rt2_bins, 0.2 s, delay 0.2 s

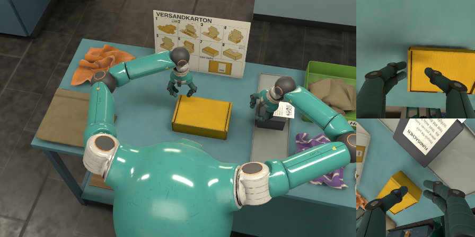R 446 -223 951, 13 33 -93, -67 -66 -33, 31, tips 0 -25 145, 12 24 146, -12 23 146. L 488 90 934, 1 1 -100, 0 -100 -1, 36, tips 0 27 146, 12 -26 147, -12 -26 147. Base. Camera -466 -176 2287, 52 16 -84, 22 -97 -5

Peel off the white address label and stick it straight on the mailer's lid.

0 142 90 127 131 102 165 190 128 128 128 128 128 128 128 128 128 128 128 128 128 128 128 181 128 128 128 128 128 128 128 128 128 128 128 128
